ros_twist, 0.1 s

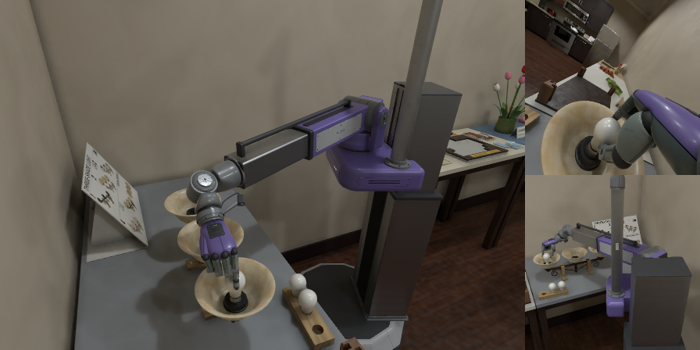R 493 639 199, -21 28 -94, -25 91 33, 19, tips 15 16 122, 15 68 123, 7 33 70, -8 28 64, -17 31 56. Base. Camera 447 1177 726, -2 -90 -44, -100 2 1

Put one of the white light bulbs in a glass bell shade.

twist: {linear: {x: -0.001, y: -0.001, z: -0.004}, angular: {x: 0.00, y: 0.00, z: 0.00}}
gripper: {position: 0.005}
thumb: {thumb_x: -0.006, thumb_y: -0.059, thumb_z: 0.020}
index: {index_x: -0.013, index_y: 0.059, index_z: 0.019}
middle: {middle_x: 0.000, middle_y: 0.000, middle_z: 0.000}
ring: {ring_x: 0.000, ring_y: 0.000, ring_z: 0.000}
little: {little_x: 0.000, little_y: 0.000, little_z: 0.000}
cmd_vel: {linear: {x: 0.000, y: 0.000}, angular: {z: 0.00}}
